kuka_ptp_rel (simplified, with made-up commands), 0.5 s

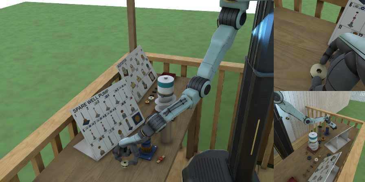R joints -49 35 53 -33 -59 88, 635 511 49, 15 36 -92, 93 -37 0, 19, tips 23 29 129, 23 82 130, 8 53 80, -14 49 72. Torso joints 695. Base. Camera 474 1443 994, 8 -86 -50, -100 -7 -4

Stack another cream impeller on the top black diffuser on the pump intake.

PTP_REL {A1 0.72, A2 -5.34, A3 26.56, A4 5.30, A5 -17.94, A6 -12.82}
GRIP(4.4)
SET_thumb({thumb_x -0.3, thumb_y 2.8, thumb_z -0.7})
SET_index({index_x 0.3, index_y -3.2, index_z -0.3})
SET_middle({middle_x 0.0, middle_y 1.1, middle_z -1.9})
SET_ring({ring_x -0.1, ring_y 1.4, ring_z -3.0})
